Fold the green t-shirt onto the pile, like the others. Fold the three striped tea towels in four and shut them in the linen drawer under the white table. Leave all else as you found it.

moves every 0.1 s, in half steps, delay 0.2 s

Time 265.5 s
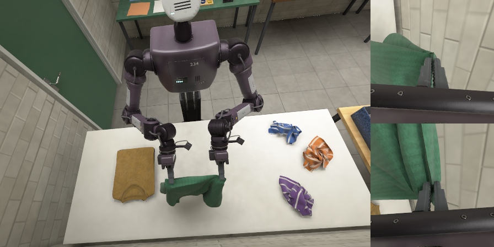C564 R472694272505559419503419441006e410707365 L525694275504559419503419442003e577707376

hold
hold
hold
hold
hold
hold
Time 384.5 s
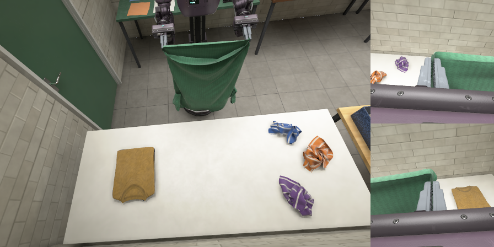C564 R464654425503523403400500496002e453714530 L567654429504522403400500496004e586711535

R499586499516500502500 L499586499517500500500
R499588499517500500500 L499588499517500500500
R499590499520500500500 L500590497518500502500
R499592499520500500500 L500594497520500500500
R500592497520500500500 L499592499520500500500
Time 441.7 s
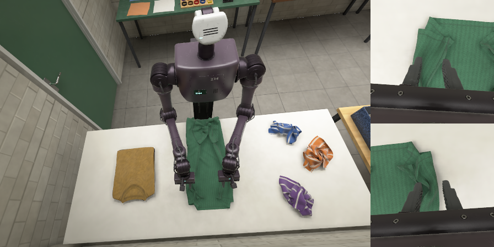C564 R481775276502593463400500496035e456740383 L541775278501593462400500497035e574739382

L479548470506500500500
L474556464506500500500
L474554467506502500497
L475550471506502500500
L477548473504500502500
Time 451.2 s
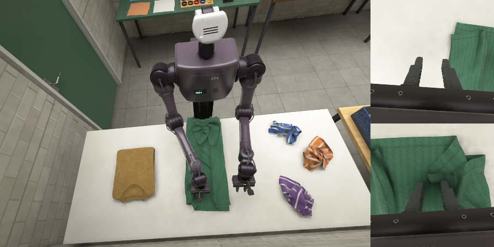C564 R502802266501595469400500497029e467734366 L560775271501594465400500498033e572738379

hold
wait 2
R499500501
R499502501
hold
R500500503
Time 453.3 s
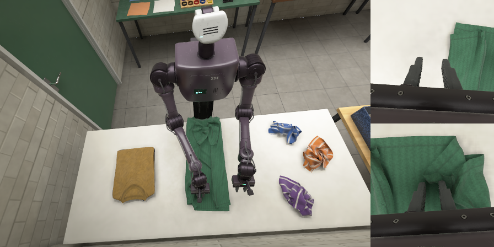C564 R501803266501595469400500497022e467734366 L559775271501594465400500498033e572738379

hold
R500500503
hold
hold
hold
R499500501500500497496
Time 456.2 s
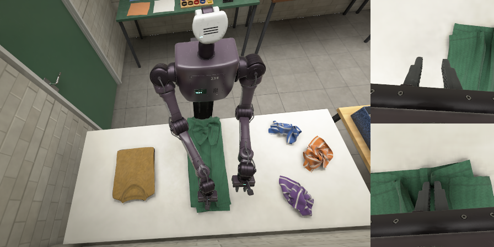C564 R512801253502591459400501497007e475725355 L559775271501594465400500498033e572738379

R491474508
R487450515
R484440518
R483442517500496500500 L497498503500502500500
R476458518503486506500 L493500501502514496500
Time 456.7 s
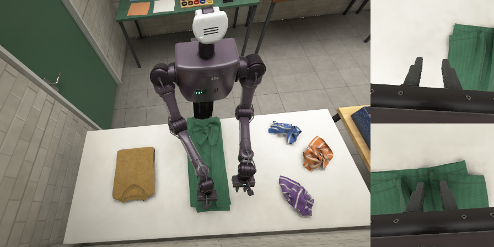C564 R511796254502591459400501497026e472728358 L559775271501594466400500497033e572738379

R468474519503474511503 L487500501502526490500
R466482519504470513500 L484500501500530489500
R464484520504470513500 L484500501500532489500
R466482522503468511500 L486500503503532489500
R466482522505468511504 L486500503503532489500
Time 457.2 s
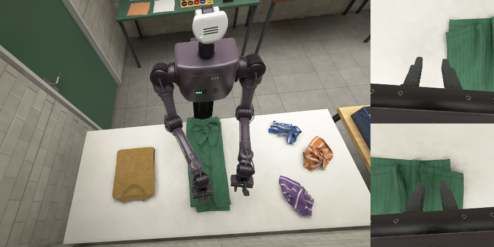C564 R504785259502592462402494481026e465733363 L557776271500594466401505514033e572738378

R466482522505470511500 L484500501502532490500
R466484522504470513500 L484500501502530490500
R466484522504468513500 L486498503500530489500
R464482520504468513500 L486500503500532489500
R466482522504470513500 L486500503502532490500
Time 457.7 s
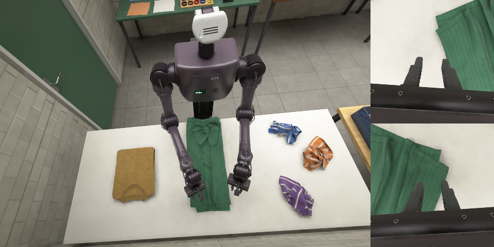C564 R495781264503594465412486454030e459735368 L553776271500595468410514541033e573737376

R468482519504472510503 L487500501502528490500
R481490512503482506500 L490500501502518493500
R494496506
L500498503
hold
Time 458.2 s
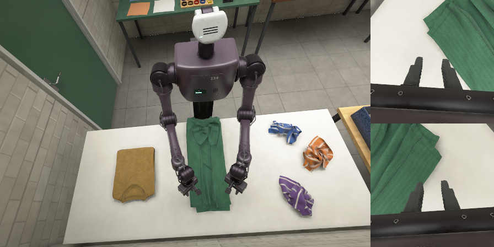C564 R486777269502595469431479431033e457736371 L549776271501595469427522565033e573736374

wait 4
R501498501
hold
hold
hold
R504506496506486503500 L496508496504514499500
R509516489508472506500 L492516489509528495500
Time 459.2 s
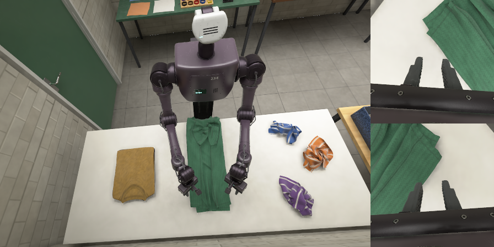C564 R486777269501595469431479431033e458736371 L549776271501595469427522565033e573736374

R509520486510468507500 L490518484510534493500
R507520487510466507500 L490520487511534495500
R509518489510466504500 L489518488510532496500
R509516489510468504500 L489516488510532496500
R509516489510468507500 L492516489510534493500
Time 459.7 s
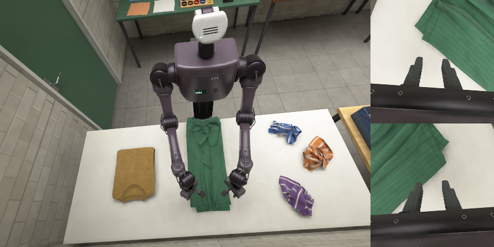C564 R488781266503597477451482415033e460733364 L547781268499597477446518582033e570733367

R506518489510466507500 L492518486510534493500
R507518487510466507500 L490518487510532496500
R507518487508468506500 L490518487510532496500
R507516487508468506500 L492518489510532493500
R506516489508470506500 L493516490510530493500
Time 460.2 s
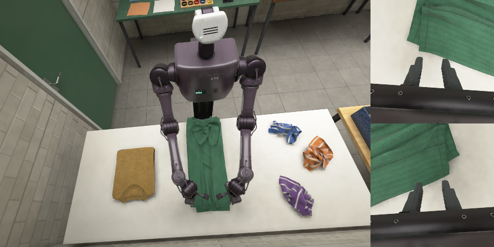C564 R490787262502599488482489402033e462726353 L545787263498599488476511596033e569725356

R503522494508482503500 L494522494507518499500
R500530500507494502500 L499530499506506500500
R501532501 L501532501
R500530500503500500500 L501528501503500500500
R499526501 L500526503
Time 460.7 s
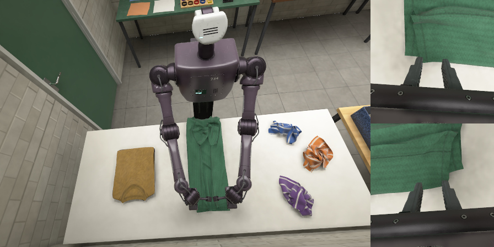C564 R491794259500600497503497400033e464716342 L543794260500600497497503600033e566715344

R499518501501500499500 L499518499e471460475
R500518506503500500500 L500516503500500500500e463478488
R498508507 L500508511503500500500e469488497
L501500516e484494498
R498496510 L503494511e496496498
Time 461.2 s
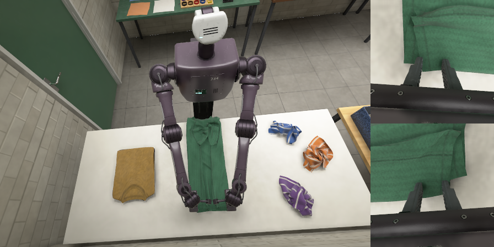C564 R491801257501600500503500400033e470705335 L543801258500600499497501600033e560706339

Le500496497
hold
hold
hold
hold
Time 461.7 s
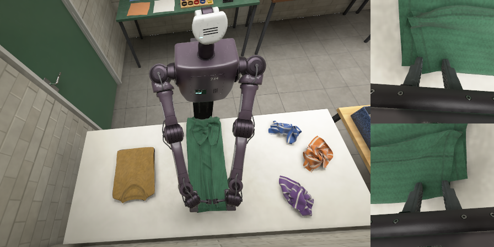C564 R491803257500600500503500400033e471704334 L543803259500600500497500600033e558706339

L501494510
R498498510 L501496510
R498500510 L501498513
R500500508500500500497
R498500510
hold
R497496511500500500496
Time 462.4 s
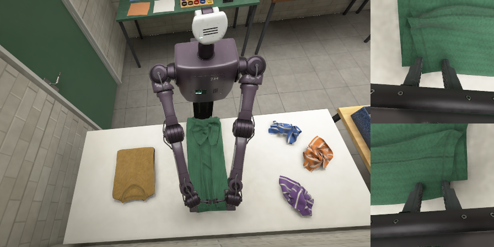C564 R491804257500600500503500400033e472704334 L543803259500600500497500600033e558706339

hold
R498496510500500500503
hold
R498496510
hold
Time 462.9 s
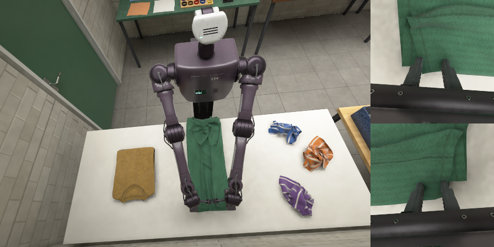C564 R491804258500600500503500400029e472704334 L543803259500600500497500600033e558707340

hold
R498496510500500500492 L503494509500500500492
hold
hold
L500494508500500500492
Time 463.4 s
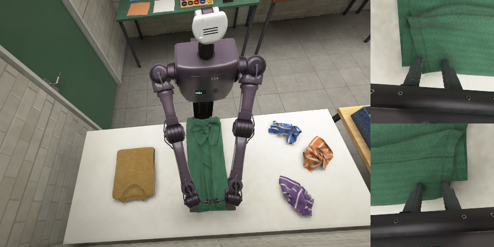C564 R491804257500600500503500400032e472704335 L543803259500600500497500600033e558706339

R498496510499500501492 Le500502503
L500494508500500500492e501508504
R497496511500500500492 Le501512507
R497496511 L501494510500500500496e501512507
R497496511500500500496 Le501500501
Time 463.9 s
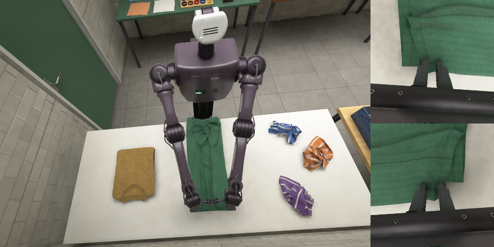C564 R491804257500600500503500400019e473704335 L543803259500600500497500600012e558705339

L501494507499500499497
R497496511500502500497
hold
hold
hold
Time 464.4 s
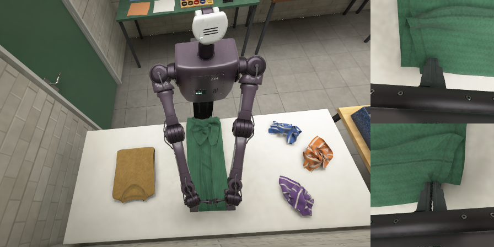C564 R491804257500600500503500400003e472704334 L543803259500600500497500600000e558707340

hold
L501492510
L501478510
L503468511500500503532
L504474510
L504488507500500500500
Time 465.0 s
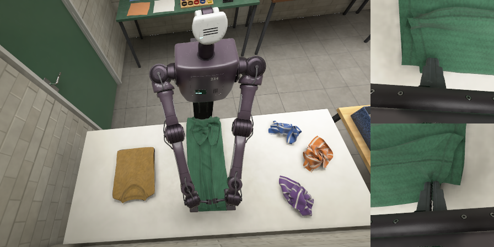C564 R491804257500600500503500400003e472704334 L542800260500600500497500600000e559711343

hold
hold
hold
hold
hold
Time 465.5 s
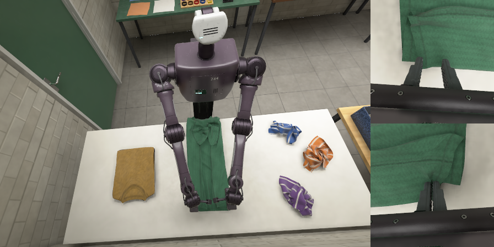C564 R491804258500600500503500400003e472704334 L543798260499600500497500600032e559715346

hold
hold
L503496509
hold
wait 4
R497494508e487508495 L501494504e500508497
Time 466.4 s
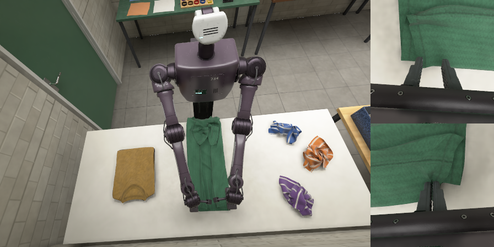C564 R491804258500600500503500400003e472704334 L543798261499600500497500600032e560716347

Re480518494 Le500522500
Re480530497 Le501530501
Re479538501 Le501532501
Re480544502 Le500536500
Re484544501 Le500538500
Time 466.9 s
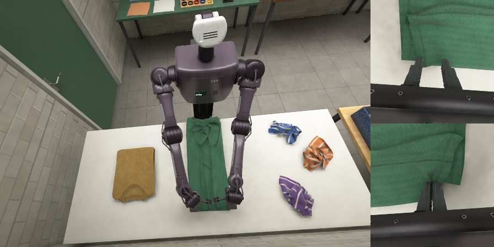C564 R491804257500600500503500400003e469708334 L543798261499600500497500600032e560722348

Re489540500 Le500536497
R498496507e493536498 L500498503e500532494
Re497528497 Le500526494
Re499520496 L501500504e500520494
R500498506e502512496 Le499512493
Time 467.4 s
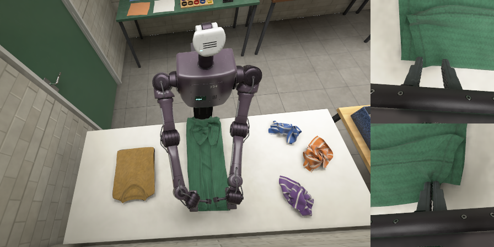C564 R491804258500600500503500400003e464722336 L543798261499600500497500600032e560735350

Re502504496
hold
hold
R500498506
L499502501
L497510500
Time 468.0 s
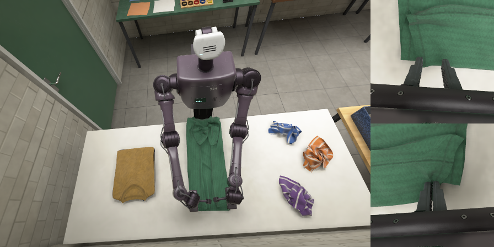C564 R491804258500600500502500400003e463727336 L543798261499600500497500600032e560740351

L496516498
L496520498
L497518500499500499500
L499508501
L500500503
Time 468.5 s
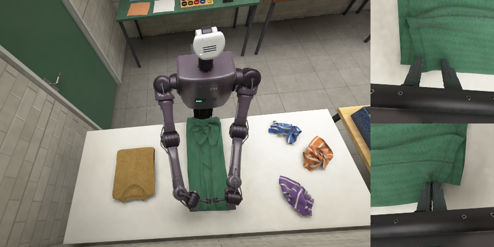C564 R491804258500600500502500400003e463727336 L542802260499600500497500600032e560738349

hold
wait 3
L501500501
L500500500
hold
hold
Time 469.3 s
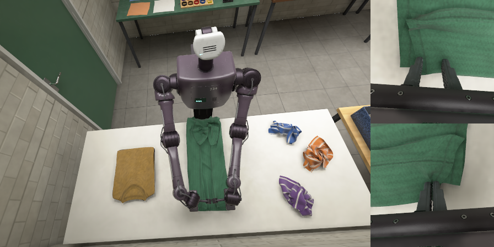C564 R491804258500600500502500400003e463727336 L542803260500600500497500600032e560738349

hold
L501500504
L501504504
L501506504
L501506504
L501508504
hold
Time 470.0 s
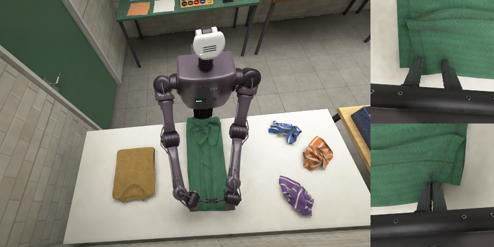C564 R491804258500600500502500400003e463727336 L542804259500600499497501600032e560737349

L501506504
hold
hold
L501506504500500500492
hold
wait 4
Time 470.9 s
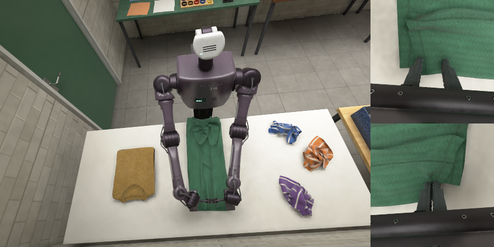C564 R491804258500600500503500400003e463727336 L542804259500600499497501600032e560737348

L501508504501500499492
hold
L501506507501500501494
hold
hold
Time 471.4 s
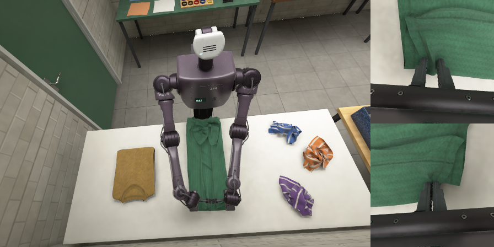C564 R491804258500600500503500400003e463727336 L542804259500600500497500600017e559736348

hold
L503506506501500499495
hold
L503506506500500500497
hold
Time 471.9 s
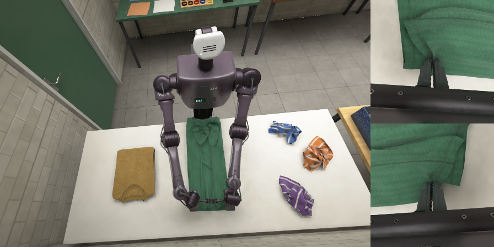C564 R491804258500600500503500400003e463727336 L542804259500600500497500600004e559736348

hold
hold
R497474511492498500500 L505482517493500498500
R494452523483498500500 L508458528487500498500
R489446538483500500500 L509448538483500500500
R491448545483500500500e502554551 L509448544482500498500
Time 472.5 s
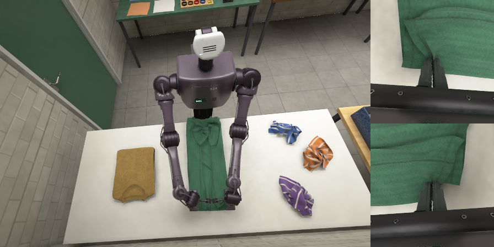C564 R491802258500600497503497400003e462729337 L542803260500600498497502600002e560740351

R493454545483500500500e520556561 L509454544482500498500
R492456544483500500500e534552567 L510456543483500500500
R491454542483500500500e534544567 L509456544483500500500
R489454544482500501500e527538568 L506456544483500500500
R492460549482500501500e513534568 L506460547483500500500
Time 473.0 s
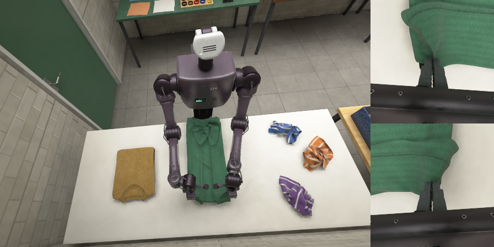C564 R488788269501598480503480402003e465747355 L545789271501598480497520598002e567753368

R495466552483500500500e497532569 L503468550483500500500
R496468551483500500500e486528569 L502470551483500500500
R496470551483500500500e477524563 L502470551483500500500
R496470551483500500500e478518558 L502470551482500498500
R495468552483500500500e475514552 L502468551482500498500
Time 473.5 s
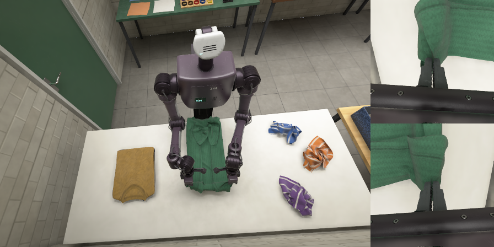C564 R486778282501593463503463407003e468756376 L546779284501593464497536593002e576758384

R496468551483500500500e468510550 L502468551483500500500
R496472548483500500500e462508542 L502472548484500501500
R497484531489500500500e475504524 L501484530490500501500
R498494510e493500504 L500494508
Re501500499
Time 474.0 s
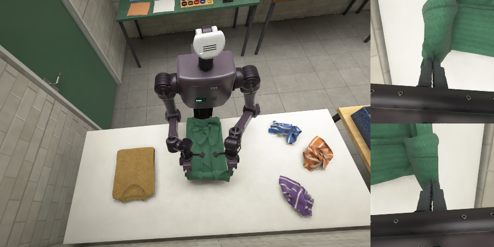C564 R485769296501585448503448415003e460760391 L547770298502586449497551586002e592757396

hold
L500498503499500499500
hold
hold
hold
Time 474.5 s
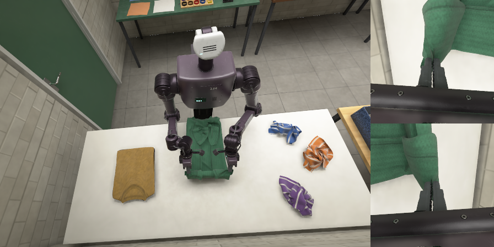C564 R485769297501585447503447415003e459761392 L547770299502585448498552585002e594757396

hold
R497500500 L499500501
R497500500 L499500501
hold
R499498501
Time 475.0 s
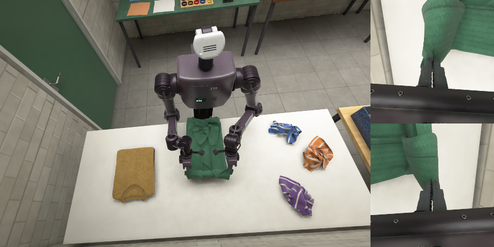C564 R485769297501585447503447415003e459761392 L547770299502585448498552585002e594757396

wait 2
B498500500
B488500500
B472500500
B459500500
B455500500
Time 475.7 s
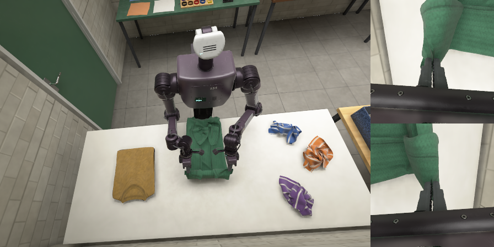C564 R485770299501585447503447415003e459760394 L546771301502586448498552585002e594757398

B460500500
B474500500
B491500500
hold
hold
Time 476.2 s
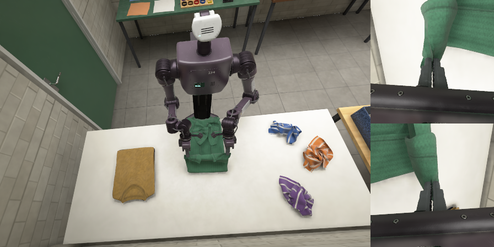C564 R484768322501584446503446416003e458760415 L546769324502585447498553585002e593757419

hold
hold
hold
hold
hold
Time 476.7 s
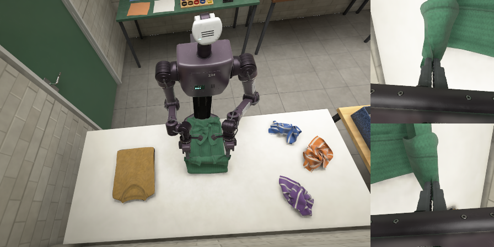C564 R484769319501585447503447415003e458761415 L546770321502585447498553585002e594757418

hold
hold
hold
R498490504e500492497 L498490504e497494500
R500476503e500478497 L500476503e497478500
